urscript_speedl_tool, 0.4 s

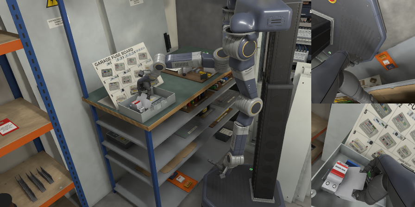R -132 664 1252, -7 99 -8, -70 1 72, 26, tips 12 17 124, 15 71 125, 6 45 62, -10 43 55, -22 42 51. L 231 1104 1115, -59 38 72, -50 -87 5, 96, tips 15 12 123, 21 -106 124, 4 -106 125, -13 -107 122, -28 -104 102. Base. Camera 1616, -5 50 87, 99 10 0

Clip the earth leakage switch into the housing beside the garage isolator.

speedl(in_tool([-0.001, 0.000, 0.002, 0.02, 0.00, 0.01]), a=5) # right
rq_move(225) # right
set_thumb([0.000, 0.000, 0.000]) # right
set_index([0.000, 0.000, 0.000]) # right
set_middle([0.000, 0.000, 0.000]) # right
set_ring([0.000, 0.000, 0.000]) # right
set_little([0.000, 0.000, 0.000]) # right
speedl(in_tool([0.001, 0.000, 0.000, 0.00, 0.00, 0.00]), a=5) # left
rq_move(0) # left
set_thumb([0.000, 0.000, 0.000]) # left
set_index([0.000, 0.000, 0.000]) # left
set_middle([0.000, 0.000, 0.000]) # left
set_ring([0.000, 0.000, 0.000]) # left
set_little([0.000, 0.000, 0.000]) # left
set_base([0.000, 0.000, 0.000])
